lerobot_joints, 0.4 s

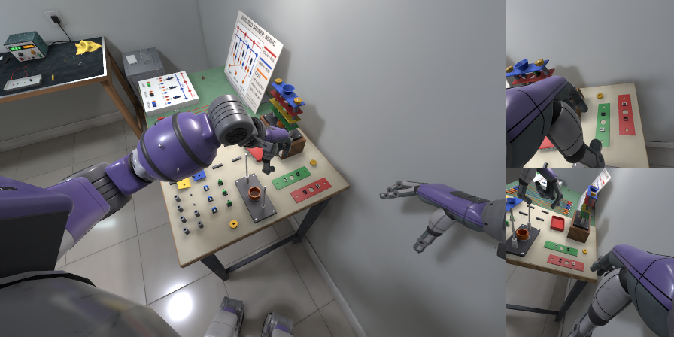R joints 17 93 -31 133 67 -33 28, 328 -249 200, -8 15 -99, 91 42 0, 96, tips 15 -12 123, 21 106 124, 4 106 125, -13 107 122. L joints 44 35 -45 119 39 -75 39, 420 38 182, -9 -21 -97, -92 38 0, 32, tips 16 -15 112, 15 -81 115, 6 -43 74, -10 -40 66. Torso joints 523. Base. Camera 93 20 605, 56 16 -82, 27 -96 0
{"right_j1.pos": 17.3, "right_j2.pos": 92.6, "right_j3.pos": -30.9, "right_j4.pos": 132.7, "right_j5.pos": 66.7, "right_j6.pos": -32.5, "right_j7.pos": 28.1, "right_grip.pos": 100, "right_thumb_x.pos": 15.0, "right_thumb_y.pos": -12.1, "right_thumb_z.pos": 123.1, "right_index_x.pos": 21.1, "right_index_y.pos": 105.7, "right_index_z.pos": 124.2, "right_middle_x.pos": 4.0, "right_middle_y.pos": 106.3, "right_middle_z.pos": 125.3, "right_ring_x.pos": -12.5, "right_ring_y.pos": 106.7, "right_ring_z.pos": 121.6, "left_j1.pos": 43.9, "left_j2.pos": 34.5, "left_j3.pos": -45.1, "left_j4.pos": 118.9, "left_j5.pos": 39.1, "left_j6.pos": -74.7, "left_j7.pos": 39.1, "left_grip.pos": 34, "left_thumb_x.pos": 16.2, "left_thumb_y.pos": -14.8, "left_thumb_z.pos": 112.1, "left_index_x.pos": 15.3, "left_index_y.pos": -80.9, "left_index_z.pos": 115.4, "left_middle_x.pos": 6.3, "left_middle_y.pos": -43.5, "left_middle_z.pos": 74.2, "left_ring_x.pos": -10.1, "left_ring_y.pos": -40.4, "left_ring_z.pos": 65.9, "t1.pos": 523.0, "forward.pos": 0.0, "left.pos": 0.0, "turn_left.pos": 0.0}

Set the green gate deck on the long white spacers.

{"right_j1.pos": 17.3, "right_j2.pos": 92.7, "right_j3.pos": -30.9, "right_j4.pos": 132.8, "right_j5.pos": 66.7, "right_j6.pos": -32.4, "right_j7.pos": 28.1, "right_grip.pos": 100, "right_thumb_x.pos": 14.9, "right_thumb_y.pos": -12.0, "right_thumb_z.pos": 123.1, "right_index_x.pos": 21.1, "right_index_y.pos": 105.6, "right_index_z.pos": 124.3, "right_middle_x.pos": 3.9, "right_middle_y.pos": 106.3, "right_middle_z.pos": 125.3, "right_ring_x.pos": -12.6, "right_ring_y.pos": 106.7, "right_ring_z.pos": 121.6, "left_j1.pos": 47.6, "left_j2.pos": 20.0, "left_j3.pos": -50.5, "left_j4.pos": 109.1, "left_j5.pos": 15.6, "left_j6.pos": -87.4, "left_j7.pos": 57.2, "left_grip.pos": 29, "left_thumb_x.pos": 15.3, "left_thumb_y.pos": -16.3, "left_thumb_z.pos": 109.7, "left_index_x.pos": 15.4, "left_index_y.pos": -78.1, "left_index_z.pos": 111.9, "left_middle_x.pos": 5.7, "left_middle_y.pos": -43.5, "left_middle_z.pos": 72.5, "left_ring_x.pos": -10.1, "left_ring_y.pos": -39.8, "left_ring_z.pos": 64.3, "t1.pos": 522.9, "forward.pos": -0.1, "left.pos": 0.0, "turn_left.pos": 0.0}
